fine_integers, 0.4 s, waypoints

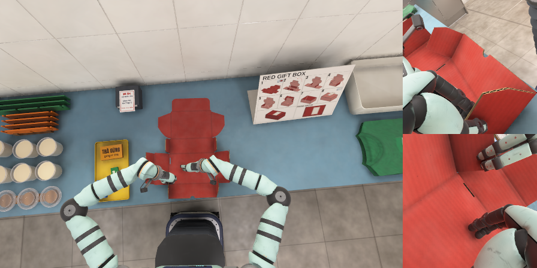R 514 -14 814, 10 2 -100, 0 100 2, 79, tips 13 -6 104, 18 85 105, 3 85 106. L 444 95 863, -23 9 -97, 1 100 9, 0, tips 14 -33 104, 17 -44 105, 4 -44 105. Base. Camera 429 -63 1990, 21 0 -98, -2 -100 0
51416,-1384,81361,-3,30437,269,7912,1253,-647,10420,1790,8524,10536,304,8525,10557,44438,9494,86339,-4,-29094,-1388,0,1449,-3304,10417,1721,-4378,10529,360,-4445,10504,0,0,0

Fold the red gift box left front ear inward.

51405,-1336,80696,-146,30536,16,7901,1331,-530,10523,1743,8497,10547,524,8758,10638,47830,9054,84500,-214,-26547,-1109,0,1401,-4331,10013,1671,-3670,10256,323,-4091,10312,-1,0,-1
